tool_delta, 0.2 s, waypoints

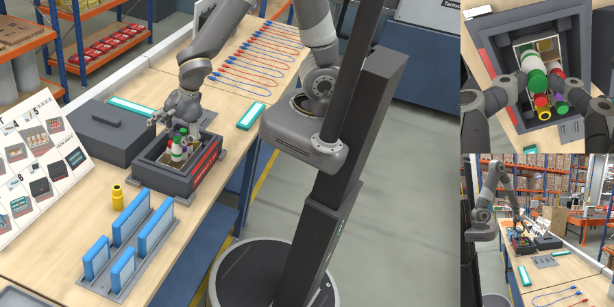R -75 783 1061, -13 99 10, -78 -17 60, 21, tips 0 -23 175, 30 95 176, 0 21 177, -30 94 177. Base. Camera 965, 7 61 79, 99 -12 0

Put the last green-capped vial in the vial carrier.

R500499504500500500485t500509497i500500500m500488496r500501500 B500500500
